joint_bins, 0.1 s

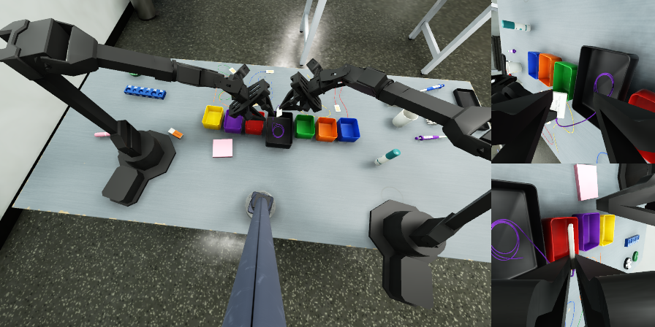R joints 50 23 85 47 51 14, 322 22 1006, -15 70 -70, -14 69 71, 3. L joints 58 -2 119 35 20 47, 268 60 1015, 21 -70 -68, -21 65 -73, 36. Camera -106 17 1503, 36 11 -93, 30 -95 0

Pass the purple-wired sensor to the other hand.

128 128 128 128 128 128 0 128 129 127 128 128 128 139
